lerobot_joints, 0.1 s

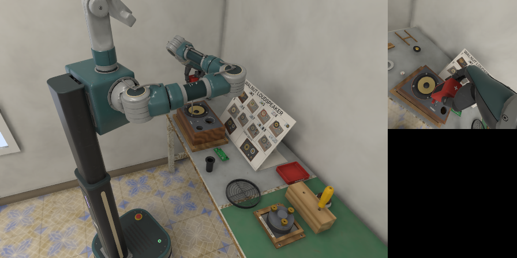R joints 96 25 -85 116 62 -103 100, 494 16 312, -2 0 -100, 97 -24 -2, 36, tips 22 19 125, 23 70 125, 6 70 126, -10 42 56, -22 42 51. Torso joints 769. Base. Camera -298 -782 898, 56 55 -62, 72 -69 3
{"j1.pos": 95.7, "j2.pos": 25.0, "j3.pos": -84.8, "j4.pos": 115.6, "j5.pos": 62.4, "j6.pos": -102.9, "j7.pos": 99.6, "grip.pos": 37, "thumb_x.pos": 22.2, "thumb_y.pos": 19.1, "thumb_z.pos": 124.7, "index_x.pos": 23.1, "index_y.pos": 70.1, "index_z.pos": 125.4, "middle_x.pos": 5.7, "middle_y.pos": 70.2, "middle_z.pos": 125.6, "ring_x.pos": -10.0, "ring_y.pos": 42.5, "ring_z.pos": 56.2, "little_x.pos": -21.8, "little_y.pos": 41.6, "little_z.pos": 51.2, "t1.pos": 769.4, "forward.pos": 0.0, "left.pos": 0.0, "turn_left.pos": 0.0}

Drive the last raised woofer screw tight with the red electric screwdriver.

{"j1.pos": 95.5, "j2.pos": 25.0, "j3.pos": -84.9, "j4.pos": 115.7, "j5.pos": 62.1, "j6.pos": -102.8, "j7.pos": 99.7, "grip.pos": 22, "thumb_x.pos": 22.1, "thumb_y.pos": 51.2, "thumb_z.pos": 114.7, "index_x.pos": 22.4, "index_y.pos": 54.8, "index_z.pos": 121.4, "middle_x.pos": 5.4, "middle_y.pos": 55.3, "middle_z.pos": 120.1, "ring_x.pos": -10.4, "ring_y.pos": 42.0, "ring_z.pos": 56.6, "little_x.pos": -21.2, "little_y.pos": 40.8, "little_z.pos": 51.9, "t1.pos": 769.5, "forward.pos": 0.0, "left.pos": 0.0, "turn_left.pos": 0.0}
